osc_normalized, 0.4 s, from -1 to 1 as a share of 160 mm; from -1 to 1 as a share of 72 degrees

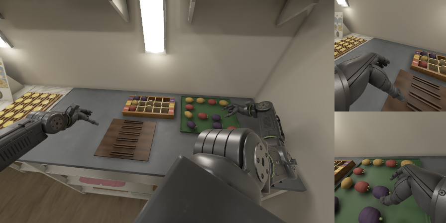R 132 -701 928, 62 43 -65, 46 -88 -14, 35, tips 12 7 104, 12 72 106, 6 36 62, -8 34 55, -18 33 50. L 614 -185 1032, -19 -58 -80, -97 22 7, 81, tips 13 10 103, 18 -89 104, 3 -90 105, -11 -90 102, -24 -88 86. Base. Head -54 45. Camera 100 -69 1472, 41 -57 -71, -81 -59 0

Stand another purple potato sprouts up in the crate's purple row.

[0.015, 0.011, -0.044, 0.000, 0.000, 0.000, 0.15, 0.000, 0.000, 0.000, 0.000, 0.000, 0.000, 0.000, 0.000, 0.000, 0.000, 0.000, 0.000, 0.000, 0.000, 0.000, 0.000, 0.000, 0.000, 0.000, 0.000, 0.000, -1.00, 0.000, 0.000, 0.000, 0.000, 0.000, 0.000, 0.000, 0.000, 0.000, 0.000, 0.000, 0.000, 0.000, 0.000, 0.000, 0.000, 0.000, 0.000, 0.000, 0.000]
